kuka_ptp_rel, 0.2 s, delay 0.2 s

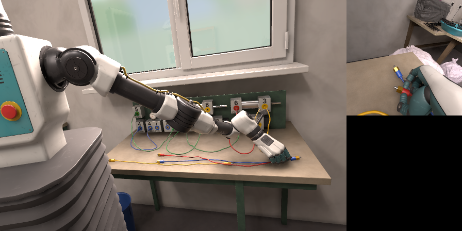R joints 8 52 33 14 -65 139, 153 -824 -4, 15 -36 -92, -92 -40 0, 1, tips 18 35 105, 20 58 107, 7 44 73, -10 40 65, -21 39 58. Torso joints 335. Base. Camera -564 -406 478, 96 -1 -29, -6 -99 -14

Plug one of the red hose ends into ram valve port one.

GRIP(0.0)
SET_middle({middle_x 0.0, middle_y 0.0, middle_z -1.1})
SET_ring({ring_x 0.0, ring_y -0.1, ring_z -1.1})
SET_little({little_x 0.8, little_y 1.1, little_z -1.2})
